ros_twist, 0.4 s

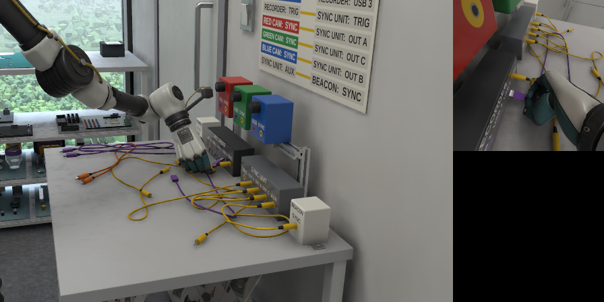R 341 -630 -3, 29 -37 -88, -91 -38 -15, 0, tips 16 37 107, 19 51 107, 7 44 63, -10 43 56, -22 42 51. Base. Camera -955 -890 494, 94 16 -31, 17 -98 3

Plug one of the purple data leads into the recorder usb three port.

twist: {linear: {x: 0.002, y: -0.003, z: 0.014}, angular: {x: 0.00, y: 0.00, z: 0.00}}
gripper: {position: 0.000}
thumb: {thumb_x: 0.000, thumb_y: 0.000, thumb_z: 0.000}
index: {index_x: 0.000, index_y: 0.000, index_z: 0.000}
middle: {middle_x: 0.000, middle_y: 0.000, middle_z: 0.000}
ring: {ring_x: 0.000, ring_y: 0.000, ring_z: 0.000}
little: {little_x: 0.000, little_y: 0.000, little_z: 0.000}
cmd_vel: {linear: {x: 0.000, y: 0.000}, angular: {z: 0.000}}
